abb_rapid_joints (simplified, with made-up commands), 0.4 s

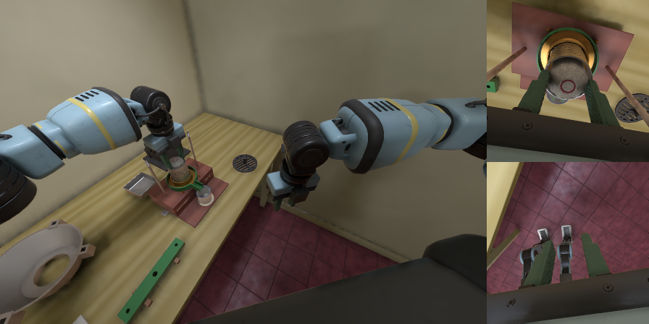R joints 127 45 -106 127 92 -79 -104, 395 -177 170, 1 0 -100, 7 -100 0, 36. L joints 116 17 -92 61 -89 88 92, 631 131 176, 0 0 -100, 75 -66 0, 48. Torso joints 420. Base. Head -12 45. Camera 187 -17 570, 69 -15 -71, -21 -98 0
T_ROB_R: MoveAbsJ [127.2,45.3,-106.3,126.5,91.8,-79.0,-104.3], v10, fine, tool0;
T_ROB_R: g_MoveTo 35.7;
T_ROB_L: MoveAbsJ [115.5,17.0,-92.3,60.6,-88.9,88.1,92.4], v10, fine, tool0;
T_ROB_L: g_MoveTo 48.3;
Set_torso [419.7];
Set_base [0.0,0.0,0.0];
Set_head [-12.0,44.9];

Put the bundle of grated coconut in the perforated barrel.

T_ROB_L: g_MoveTo 60.3;
Set_base [-0.2,0.1,0.0];
Set_head [-11.8,44.9];
